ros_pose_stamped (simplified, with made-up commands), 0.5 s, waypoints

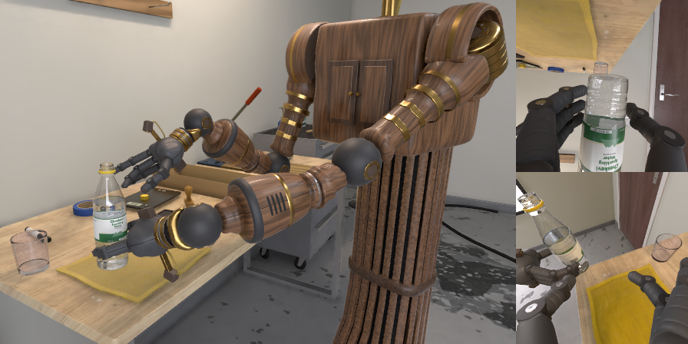R 654 -240 240, 82 15 -55, 11 -99 -11, 75, tips 0 -48 145, 23 102 129, 0 45 146, -23 103 129. L 746 -130 158, 33 -87 -38, 93 36 0, 54, tips 0 41 145, 23 -29 147, 0 -30 146, -23 -31 146. Camera 967 584 499, -62 -74 -26, -77 64 1
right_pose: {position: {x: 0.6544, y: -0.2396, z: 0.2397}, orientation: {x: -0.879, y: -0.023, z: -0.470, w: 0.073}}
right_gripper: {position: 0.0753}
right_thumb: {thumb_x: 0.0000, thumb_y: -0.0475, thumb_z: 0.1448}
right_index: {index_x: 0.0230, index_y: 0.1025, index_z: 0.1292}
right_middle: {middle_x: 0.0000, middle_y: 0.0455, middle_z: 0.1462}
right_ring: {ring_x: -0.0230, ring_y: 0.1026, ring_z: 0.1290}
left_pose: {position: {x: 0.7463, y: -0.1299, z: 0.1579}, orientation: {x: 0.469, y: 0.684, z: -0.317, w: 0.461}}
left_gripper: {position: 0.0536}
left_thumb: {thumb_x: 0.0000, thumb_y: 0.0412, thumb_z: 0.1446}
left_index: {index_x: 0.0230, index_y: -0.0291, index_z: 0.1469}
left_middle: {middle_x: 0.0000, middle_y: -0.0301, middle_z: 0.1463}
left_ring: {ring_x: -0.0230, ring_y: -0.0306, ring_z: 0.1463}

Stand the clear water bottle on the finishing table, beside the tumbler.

right_pose: {position: {x: 0.7017, y: -0.1546, z: 0.2326}, orientation: {x: -0.875, y: -0.113, z: -0.466, w: 0.064}}
right_gripper: {position: 0.0767}
right_thumb: {thumb_x: 0.0000, thumb_y: -0.0484, thumb_z: 0.1449}
right_index: {index_x: 0.0230, index_y: 0.1027, index_z: 0.1298}
right_middle: {middle_x: 0.0000, middle_y: 0.0459, middle_z: 0.1462}
right_ring: {ring_x: -0.0230, ring_y: 0.1017, ring_z: 0.1300}
left_pose: {position: {x: 0.7457, y: -0.1297, z: 0.1592}, orientation: {x: 0.469, y: 0.683, z: -0.317, w: 0.461}}
left_gripper: {position: 0.0386}
left_thumb: {thumb_x: 0.0000, thumb_y: 0.0287, thumb_z: 0.1429}
left_index: {index_x: 0.0230, index_y: -0.0251, index_z: 0.1463}
left_middle: {middle_x: 0.0000, middle_y: -0.0236, middle_z: 0.1452}
left_ring: {ring_x: -0.0230, ring_y: -0.0230, ring_z: 0.1448}
